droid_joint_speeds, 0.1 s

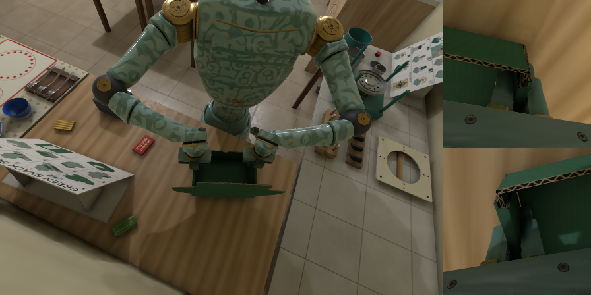R joints 82 41 -92 109 102 -98 100, 445 -170 815, -1 0 -100, 0 100 0, 9. L joints 84 23 -96 104 104 -98 113, 426 61 814, -2 0 -100, 0 100 0, 9. Torso joints 278. Base. Camera 746 -153 1587, -45 10 -89, -1 99 12

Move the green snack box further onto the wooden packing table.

[0.04, -0.51, 0.08, -0.82, 0.14, -0.02, -0.37, 0.93, -0.03, 0.13, 0.14, -0.47, 0.07, 0.06, -0.60, 0.93, 0.000, 0.000, 0.000, 0.00]
